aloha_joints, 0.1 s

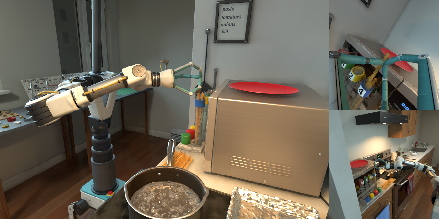R joints 92 63 -66 107 -116 20 -64, 721 -109 1263, 82 57 3, 57 -82 2, 3, tips 0 -9 163, 3 5 167, -6 6 166. Torso joints 278. Base. Camera 949 -994 1384, -41 86 -29, 90 43 2
[1.603, 1.092, -1.160, 1.867, -2.016, 0.355, -1.111, 0.02, 0.000, -0.009, 0.163, 0.003, 0.005, 0.167, -0.006, 0.006, 0.166, 0.278, 0.000, 0.000, 0.000]

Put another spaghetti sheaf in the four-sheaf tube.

[1.446, 1.071, -1.001, 1.982, -2.386, 0.507, -0.813, 0.00, 0.000, -0.001, 0.160, -0.007, -0.004, 0.157, 0.005, -0.003, 0.158, 0.276, 0.000, 0.000, 0.000]
